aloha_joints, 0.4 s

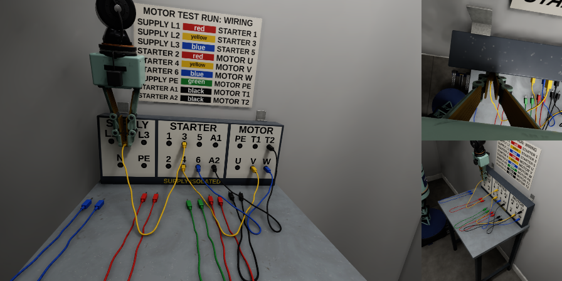R joints 20 35 122 26 17 -69, 683 -193 168, 17 8 -98, 41 -91 0, 12. Torso joints 201. Base. Camera 155 -617 337, 93 27 -24, 29 -95 7
[0.351, 0.611, 2.127, 0.451, 0.300, -1.197, 0.07, 0.201, 0.000, 0.000, 0.000]

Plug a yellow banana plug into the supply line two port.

[0.349, 0.611, 2.125, 0.422, 0.305, -1.163, 0.13, 0.201, 0.000, 0.000, 0.000]
